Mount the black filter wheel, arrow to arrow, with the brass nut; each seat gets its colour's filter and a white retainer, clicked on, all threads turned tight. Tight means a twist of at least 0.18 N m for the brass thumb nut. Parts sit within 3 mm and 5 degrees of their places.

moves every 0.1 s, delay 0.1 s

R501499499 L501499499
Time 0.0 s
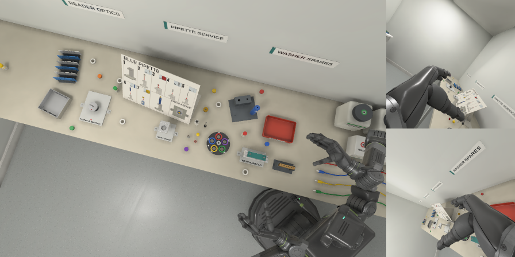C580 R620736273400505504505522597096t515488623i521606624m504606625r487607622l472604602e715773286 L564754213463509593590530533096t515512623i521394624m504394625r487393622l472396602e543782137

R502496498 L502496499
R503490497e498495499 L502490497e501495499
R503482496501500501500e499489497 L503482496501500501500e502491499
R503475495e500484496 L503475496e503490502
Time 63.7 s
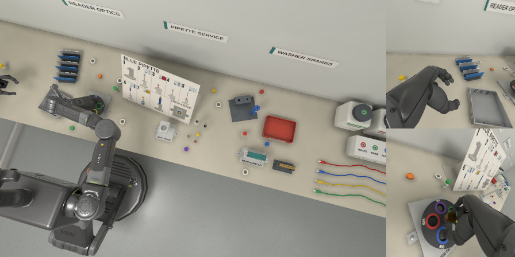C580 R360822342500600499592500539012t517528607i518566608m506545563r490543556l478542551e406768296 L264803361567574496493501400046t515484624i523423625m506423625r490460566l479461559e210756265

R502499500500468500500t500498499i501501499
R502499500500452500500t499497499i500502499
R502499500500442500500t498495500i499505500m500499504r500498504l500499503e548486489
R502499499500439501500m500500506r500499504
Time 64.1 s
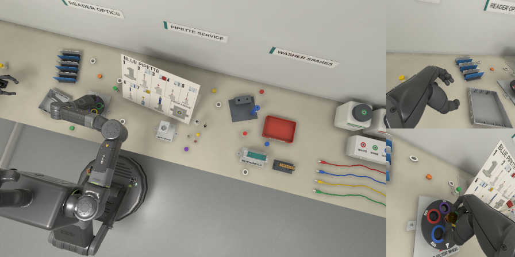C580 R360822343501600499564500577017t517525606i519568607m506545563r490543556l478542551e415765295 L264803362567574496493501400046t515484624i523423625m506423625r490460566l479461559e210756265

R501499499500440501500t500498500i499502500m500500506r500498507l501498506e548488482
R500500499500440501500i499500500m500500506r500500504l500499503
R500499500500443501500m500499505r500500504
R500499500500446501500t500501500m500499504r500500502l500500502e527488485
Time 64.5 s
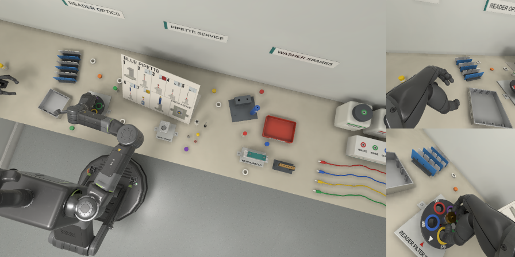C580 R361822343501600499490501600021t517522606i517571607m507544571r490541562l478540556e433760288 L265803361567574496493501400046t515484624i523423625m506423625r490460566l479461559e210756265

R500499500500452501500r500500502
R500499500500457501500m500500501
R499499500500461501500r500499502l500500502
R500498501501463501500
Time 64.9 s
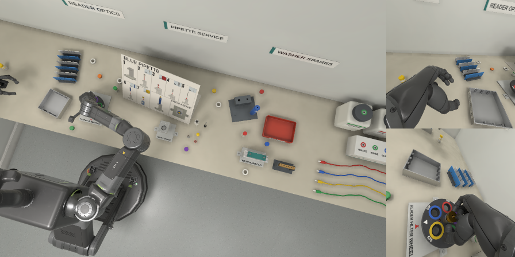C580 R360822343501600499429501571020t517523606i517571608m506544574r490541565l478539558e441757284 L265803361567574496493501400046t515484624i523423625m506423625r490460566l479461559e210756265

R500498500501462501500
R500499499500461501500l501500501e490528504
R499499500500458500500e481539507
R499500499500452500500
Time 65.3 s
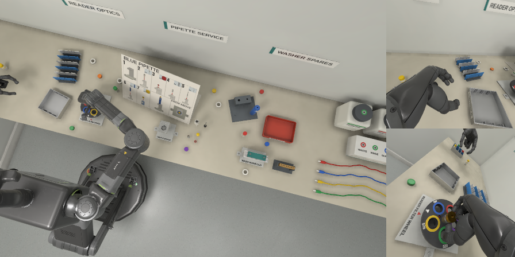C580 R360822344501600500404501526019t517523606i517571608m506544574r490540566l479539559e438767285 L265803361567574496493501400046t515484624i523423625m506423625r490460566l479461559e210756265

R499500498500446500500
R499498499500441501500
R499498498500447501500
R499498498500466500500
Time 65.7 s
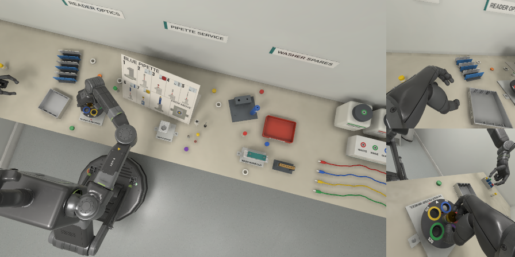C580 R359822344499600500407499463019t517523606i517571608m506544574r490540566l479539560e425772290 L265803362567574496493500400046t515484624i523423625m506423625r490460566l479461559e210756265

R501499498501486499500
hold
hold
hold
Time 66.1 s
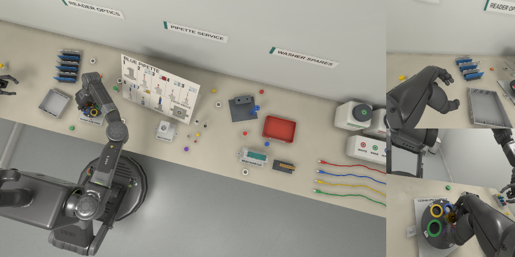C580 R359822343500600500417500445019t517523606i517571608m506544574r490540566l479539560e416771293 L265803361567574496493501400046t515484624i523423625m506423625r490460566l479461559e210756265

hold
R500498499500502500500t501504500i501496500
R500498499500503500500t501505500i501495500
R500498499500506500500
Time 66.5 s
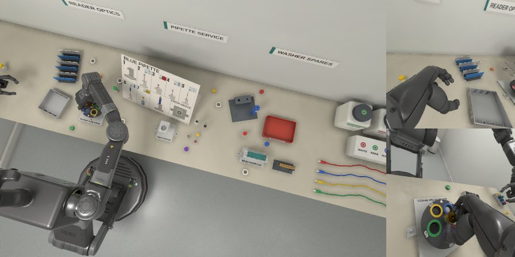C580 R359822343500600500416500446017t517524606i517569608m506544574r490540566l479539560e416771293 L264803362567574496493500400046t515484624i523423625m506423625r490460566l479461559e210756265

R501499499500511500500i500495500
R502499500500528499500t500500499i500497499
R502500500500546499500t500508497i501491496m500500498r500500498l500500498e545503482
R503499499500554500500t502515494i503486492m500500497r500500497
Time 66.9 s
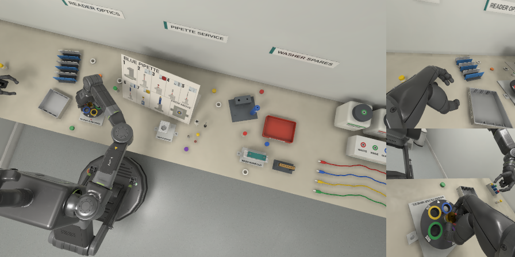C580 R359822344501600500405501469013t517526606i517566608m506544574r490540566l479539560e421772292 L264803362567574496493500400046t515484624i523423625m506423625r490460566l479461559e210756265

R503499499501554501500t502516493i503485491m500500497l501500497
R502498499501550501500t502517493i503483492m500500497r500500497
R502498498501546501500m500500497r500500497l501500498e524483489
R501498498501544501500m500500497l500500498e515486493
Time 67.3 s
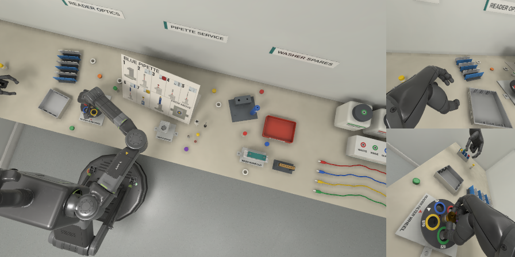C580 R360822343501600500410501544010t517529606i518565607m507544569r490540562l479539556e440769283 L265803361567574496493500400046t515484624i523423625m506423625r490460566l479461559e210756265

R501498498500542501500m500500497r500500497l500500498
R501499498500543500500i503482491m500500497l500500498
R501499498500544500500
R501499498500549500500m500500497r500501497l500501498
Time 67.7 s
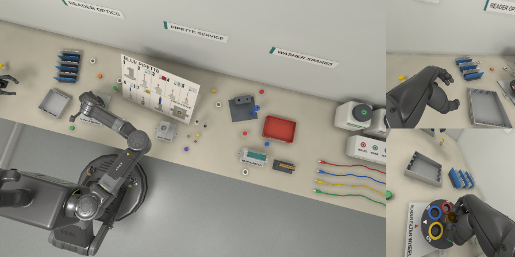C580 R360822343501600499441501581010t517529606i517565607m507544566r490540560l479540554e442767283 L265803362567574496493500400046t515484624i523423625m506423625r490460566l479461559e210756265

R501499498500555500500
R501499498500559500500
R500498498501561500500m500501498r499501499l500501499e456508521
R500498498500561500500
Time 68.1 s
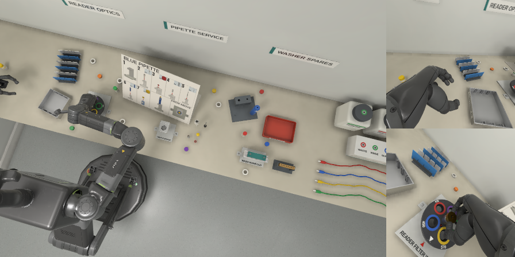C580 R360822343500600499510501600010t517529606i518564607m507544564r491541557l479541552e434769287 L265803361567574496493501400046t515484624i523423625m506423625r490460566l479461559e210756265

R500499498500561499500e445504519
R500499498499550499500t503517492r500501499l500501499e454497514
R500498498500535499500e467490510
R501499499500484501500e513503496
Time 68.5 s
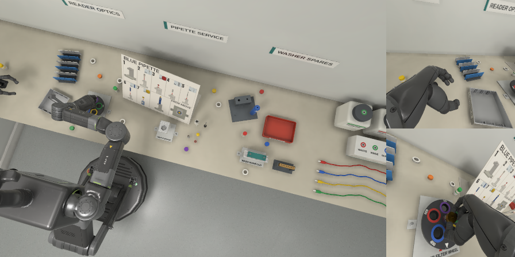C580 R360822342499600500576500565011t516529606i518564607m507545562r490542556l478542551e414770294 L264803362567574496493501400046t515484624i523423625m506423625r490460566l479461559e210756265

hold
R502499499
hold
hold
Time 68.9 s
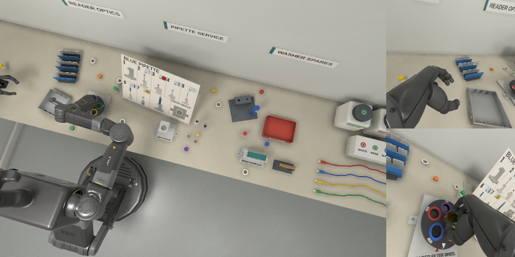C580 R360822342498600500559501581011t518529606i518564607m507545562r490542556l478542551e420772292 L265803361567574496493501400046t515484624i523423625m506423625r490460566l479461559e210756265

R500499500499498499500t501509496i502491496
R500499499499496498500t501500500i500499500
R501499499499491498500t500499500i500501500
R501499500500484499500t500498500i500501500
